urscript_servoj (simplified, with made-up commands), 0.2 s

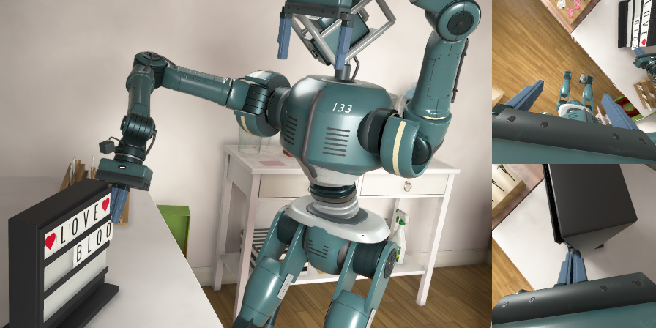R joints 109 53 -121 105 -99 45 -148, 547 -226 164, 46 21 -87, 41 -91 0, 2. L joints 160 13 -133 67 -24 106 -143, 399 120 556, 0 0 -100, 0 -100 0, 110. Torso joints 386. Base. Camera 1288 646 637, -78 -56 -28, -61 79 11
right: servoj([1.8980, 0.9215, -2.1179, 1.8239, -1.7287, 0.7829, -2.5828])
right: rq_move(250)
left: servoj([2.7924, 0.2252, -2.3167, 1.1777, -0.4220, 1.8519, -2.4978])
left: rq_move(0)
set_torso([0.386])
set_base([0.000, 0.000, 0.0000])

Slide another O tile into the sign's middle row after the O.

right: rq_move(220)
left: servoj([2.7926, 0.2256, -2.3169, 1.1791, -0.4222, 1.8514, -2.4977])
